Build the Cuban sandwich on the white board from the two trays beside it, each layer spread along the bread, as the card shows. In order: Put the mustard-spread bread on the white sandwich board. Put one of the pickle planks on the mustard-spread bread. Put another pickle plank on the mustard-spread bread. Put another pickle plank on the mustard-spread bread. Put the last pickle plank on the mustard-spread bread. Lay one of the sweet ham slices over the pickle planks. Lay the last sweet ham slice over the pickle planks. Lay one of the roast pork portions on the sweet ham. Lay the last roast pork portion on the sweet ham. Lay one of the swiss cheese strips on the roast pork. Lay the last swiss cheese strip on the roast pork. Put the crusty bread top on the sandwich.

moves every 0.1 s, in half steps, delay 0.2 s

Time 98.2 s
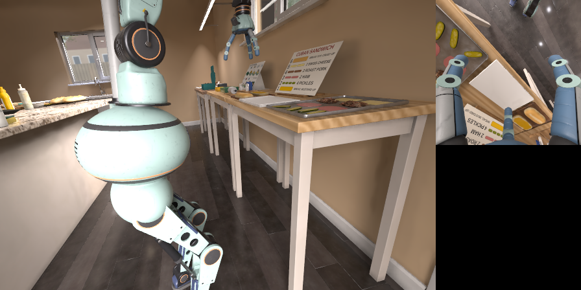C519 R529479486500600500449500586142t500418647i571541647m429541647e467386434

hold
B503501498
B511504492
B523508484
B535511476
B544514470
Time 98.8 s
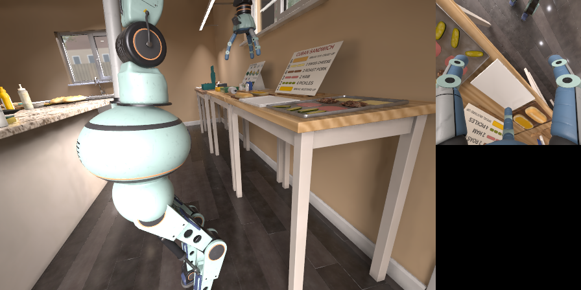C519 R535479488500600500452500588142t500418647i571541647m429541647e471386437

B551516465
B557517460
B560518458
B562519457
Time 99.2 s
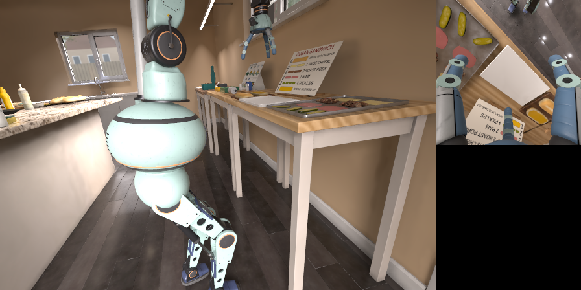C519 R556479495500600500460500592142t500418647i571541647m429541647e488386451

B561519458
B557517460
B551516464
B544514469
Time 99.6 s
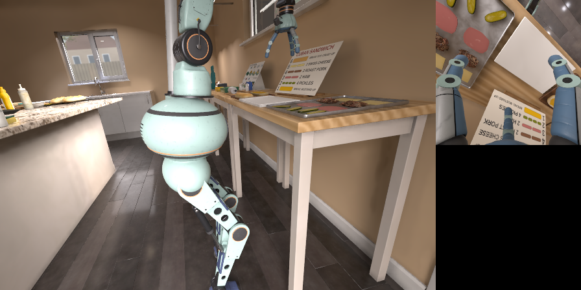C519 R584479501500600500472500596142t500418647i571541647m429541647e512386466

B534511476
B524508483
B514504490
hold
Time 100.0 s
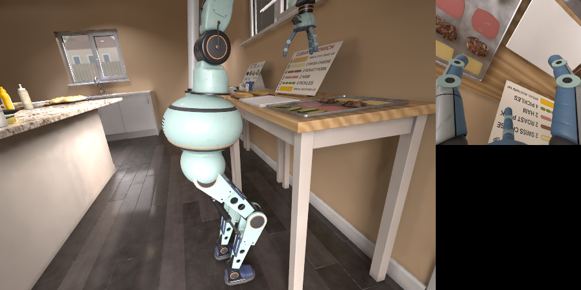C519 R602479502500600500480500598142t500418647i571541647m429541647e526386473

hold
hold
hold
hold
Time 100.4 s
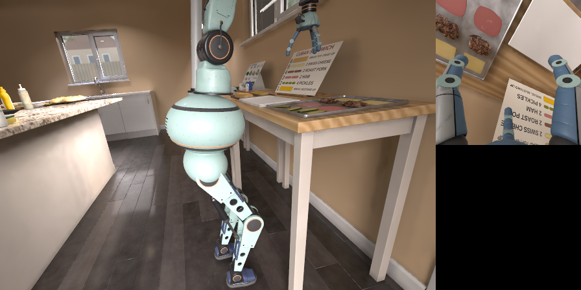C519 R602479501500600500480500598142t500418647i571541647m429541647e527386473

hold
hold
hold
R492506521500492500500t500511500i491495500m509495500
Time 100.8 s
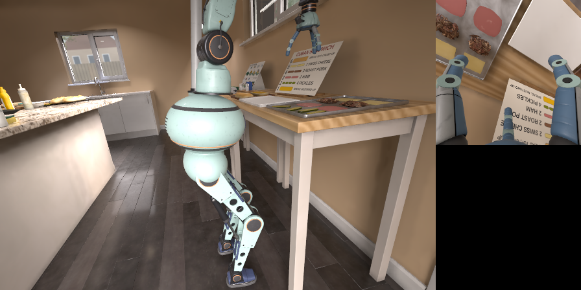C519 R603479502500600500480500598142t500418647i571541647m429541647e527386473

R484514546500482500500t500512500i490494500m510494500
R475524573500470500500t500510499i491495499m509495499
R467530594500462500500t500503501i495497502m505497502
R461536609500456500500t500498500i499499500m501499500
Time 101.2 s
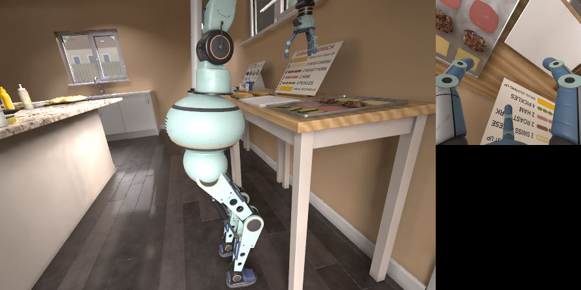C519 R600482511500600500468501595124t500430647i561535647m439535647e528386476

R458536614502454500500t500499500
R457538616502454500500t500502499
R459538619502452500500t500508501i491495501m509495501
R457538618502452500500t500501500i500501500m500501500
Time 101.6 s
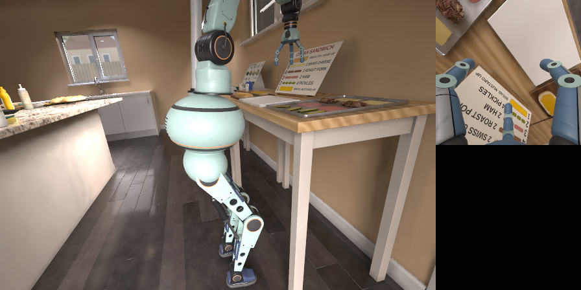C519 R591490535500600499438501579122t500430647i559534647m441534647e532389485

R457538618502452500500
R459538619502452500500
R459538619502452500500i502501499m498501499
R459540621502452500500
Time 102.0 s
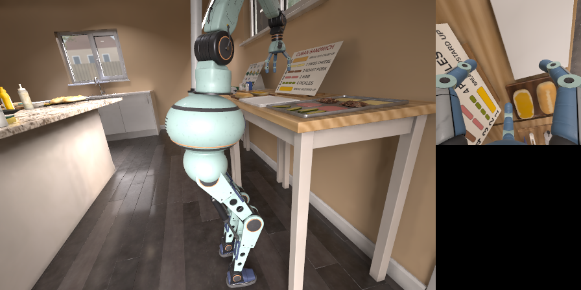C519 R581499564500600499412501547120t500432647i559534647m441534647e535396500

R457540616502454500500
R459538617502452500500
R462538615502452500500
R462538611502456500500
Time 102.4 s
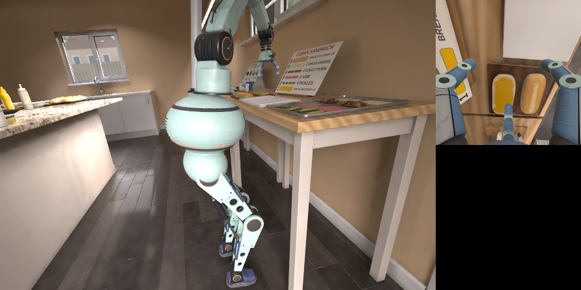C519 R573506587500600499402501517121t500431647i559534647m441534647e536408518

R464534603502460500500
R472526580502468500500
R480518555502476500500
R491510527
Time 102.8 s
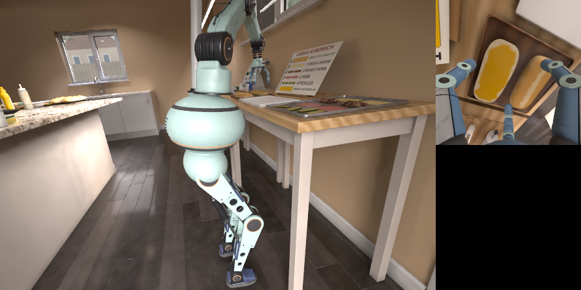C519 R565514610500600499401500485121t500431647i559534647m441534647e534423533

hold
R502500500502500500500
hold
hold
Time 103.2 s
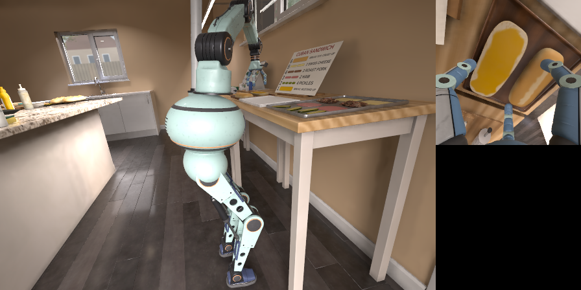C519 R564514612500600500402500482121t500431647i559534647m441534647e534426536

Rt500500501i493495500m507495500
Rt500501502i487492502m513492502
Rt500500501i488493501m512493501
Rt500498501i490495500m510495500
Rt500497500i494497499m506497499
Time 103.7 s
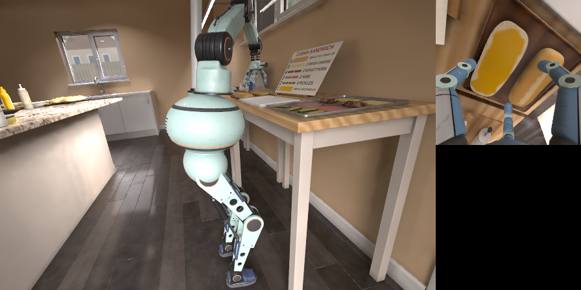C519 R564514612500600500402500482108t500432648i551529648m449529648e534426535

Rt500496500i496498499m504498499
Rt500496500
Rt500495500
Rt500495499
Rt500494499
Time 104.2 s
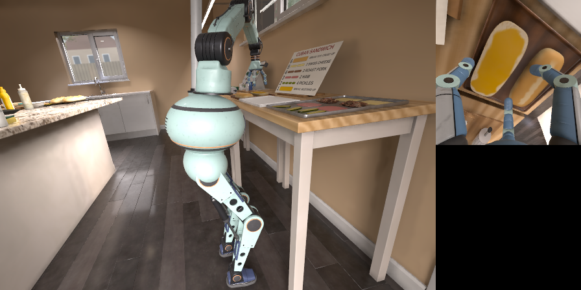C519 R564514612500600500402500482100t500424648i543525647m457525647e534426535

Rt500493498
Rt500494498
R500502502t500494498
R499516508
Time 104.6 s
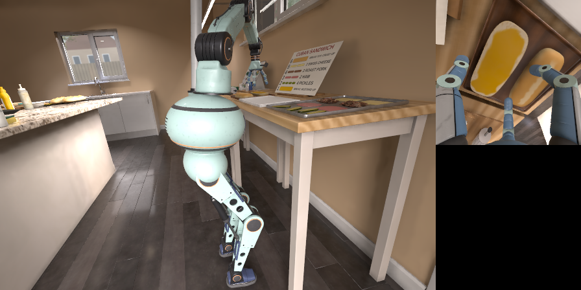C519 R564514612500600500402500482106t500416646i543525647m457525647e534426535

R498532514500502500500
R497542518500504500500
R497544520
R498544512500502500500t500501500
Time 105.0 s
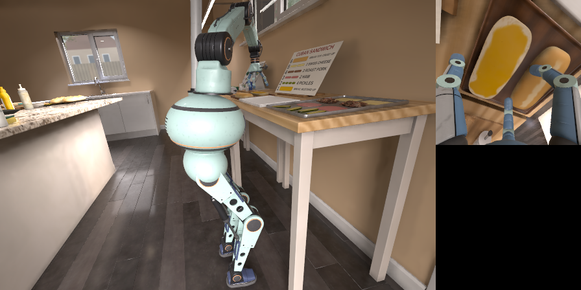C519 R564520615500600500401500484108t500413645i543525647m457525647e534430538

R499540506
R498532502
R494526499
R496522499
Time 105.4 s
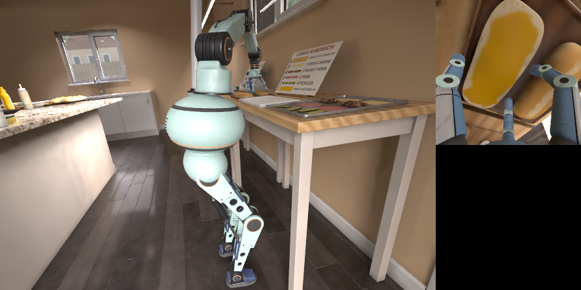C519 R563529617500600500401500485107t500414645i543525647m457525647e535436541

R498520500
R500516500t500499500
Rt500502501
Rt500504502
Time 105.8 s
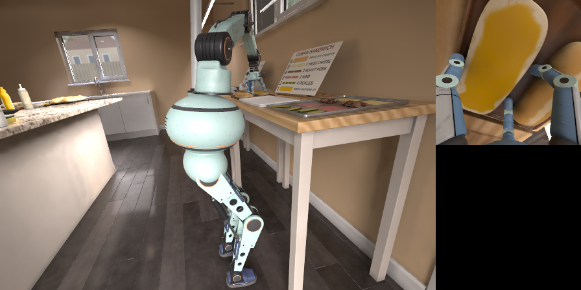C519 R563532617502600501401502485108t500412645i543525647m457525647e534436542

Rt500504503i499499500
R502510498t500508502i496497500m504497500
R502506498t500516501
R502504498i496497500m504497500
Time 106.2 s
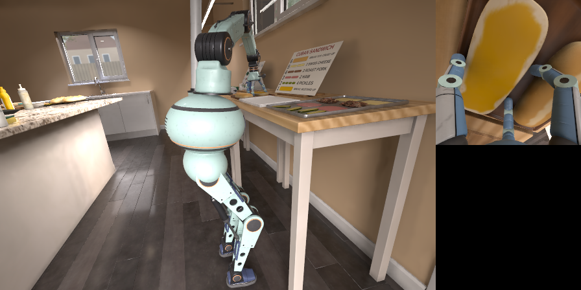C519 R563531617503600501401503485104t500415646i541524647m459523647e534436541

R500504498t500519501i496497500m504498500
R498504498t500524502
Rt500520500i497499500m503499500
Rt500518500
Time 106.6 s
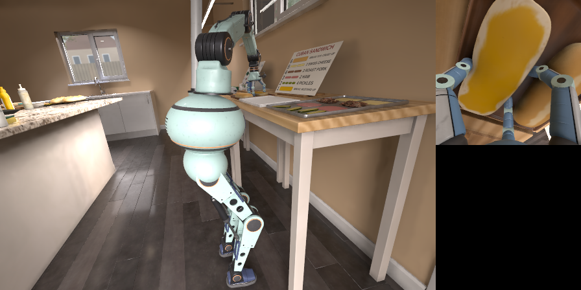C519 R563532616501600500401501485086t500434646i538521647m462522647e535436541

Rt500514500
Rt500512500
Rt500501500
Rt500505499i491494498m510494498
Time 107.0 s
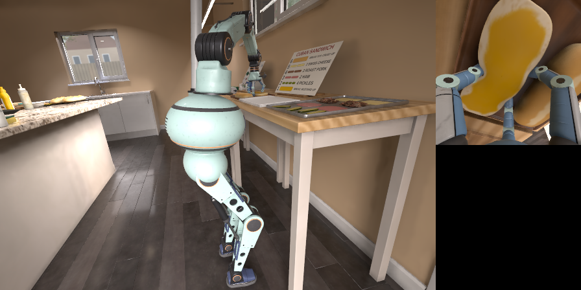C519 R563532616500600500401500485074t500451647i537522647m463522647e535437541

Rt500512499i483489496m517489496
Rt500516498i480488494m520488494
Rt500516497i483489494m517489494
Rt500511498i490494498m510493497
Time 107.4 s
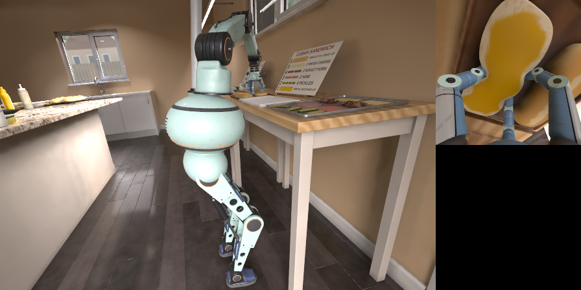C519 R563532616500600500401500485047t500459646i523514643m477514644e535437541

Rt500507499i496497500m504497500
Rt500504500i499499501m501499501
Rt500503500i500499501m500500501
Rt500502500i500500501m500500501
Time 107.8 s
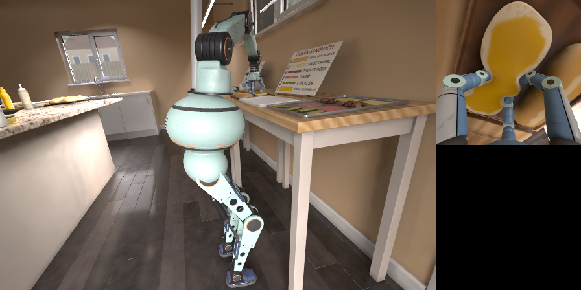C519 R563532616500600500401500485043t500462646i521513644m479513644e535437541

Rt500502500i501500501m500500501
Rt500502500m499499500
R500488500t500502500i500499500m500499500
R500472500t500502500i500499500m500499500
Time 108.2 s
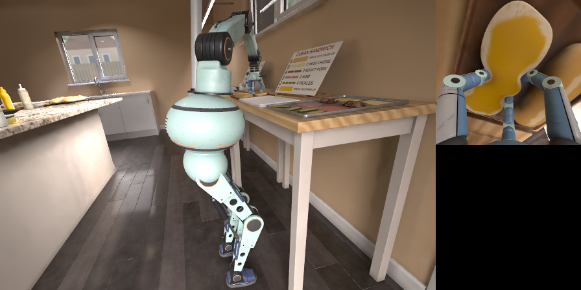C519 R563532616500600500401500485048t500460646i524515646m476515646e535437541

R500448502t500502500
R500430500
R500434488500512500500m501499500
R502444476500526500500
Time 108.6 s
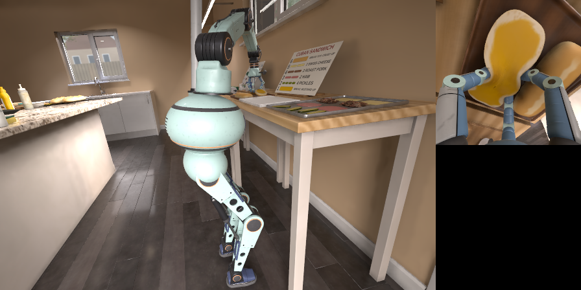C519 R563519616500600500401500486050t500459647i525515647m475515647e534432539

R504464464500538500500t500502500
R503486458500546500500
R502498456498548502500
R504500454498548502500
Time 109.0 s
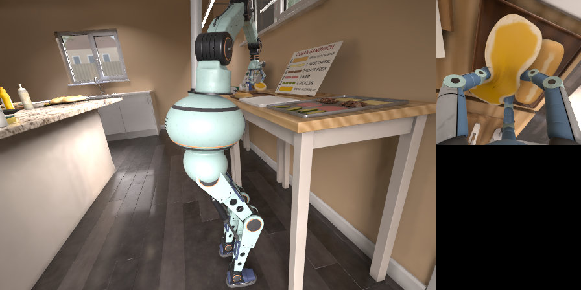C519 R563514609500600501401500511051t500459647i525515647m475516647e533422533

R504500454500550500500
R502498454500550500500
R502498454498548500500
R504500454498550500500
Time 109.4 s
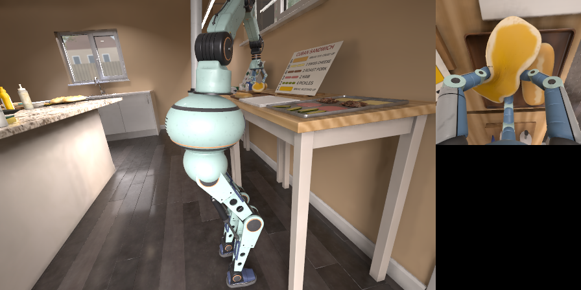C519 R564513598500600501414500551051t500459647i525515647m475516647e534414527

R504500454500550500500
R504500454500548502500
R502498456500548502500
R502498456498550500500
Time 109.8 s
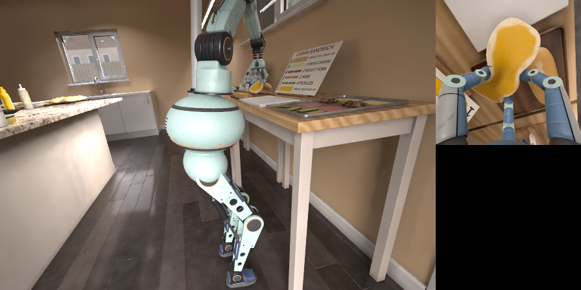C519 R565514589500600501435499576051t500459647i525515647m475516647e534409520

R504498454498550500500
R504500454500548500500
R504500456500548500500
R502500454498548500500
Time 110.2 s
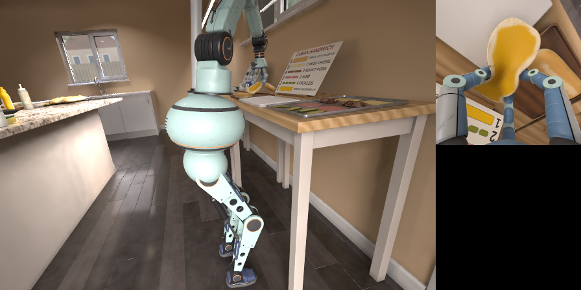C519 R565514578500600501472499596051t500459647i525515647m475516647e534403514

R502500456498548502500
R504498456500550502500
R504498454500550500500
R502498454498548500500
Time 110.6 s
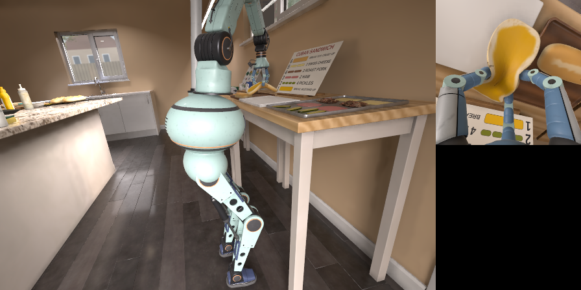C519 R566514568500600500510500600051t500459647i525515647m475516647e533399508

R502500456498548500500
R504500456500548500500
R504498454500550500500
R504498454500550500500
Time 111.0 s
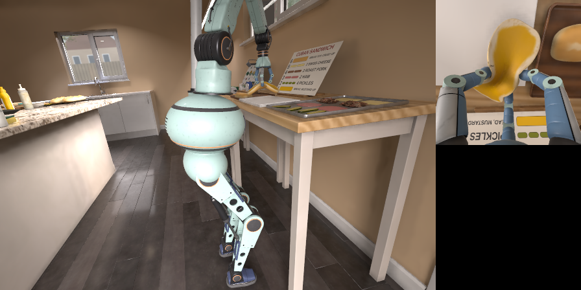C519 R566514558500600500545500589051t500459647i525515647m475516647e532396502

R502500454498548500500
R502500456498548502500
R504500454500550500500
R504500454500548500500
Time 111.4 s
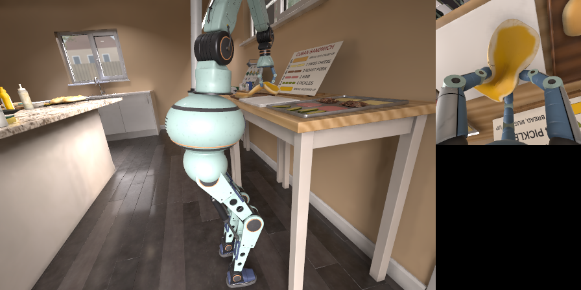C519 R567514549500600500572500570051t500459647i525515647m475516647e531393496

R504498454500550500500
R502500454498550500500
R502510456498544500500
R503526458500540500500
